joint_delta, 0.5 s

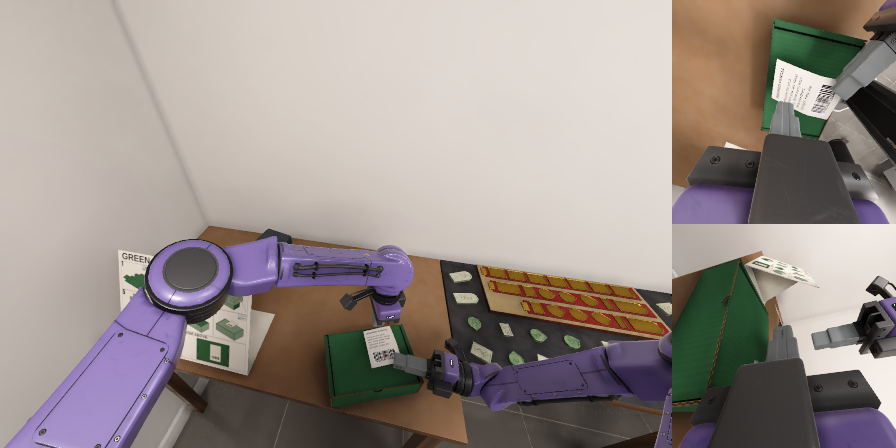R joints 97 59 18 110 -146 70 -103, 377 -168 139, 31 95 -3, 7 1 100, 0. L joints 103 -9 66 74 -48 -82 16, 454 -127 189, 3 0 -100, -100 -9 -3, 0. Torso joints 839. Base. Camera 136 -5 766, 78 -4 -63, -5 -100 0

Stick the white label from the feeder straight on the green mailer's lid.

R501499497502492503499500 L500501500502500501501501
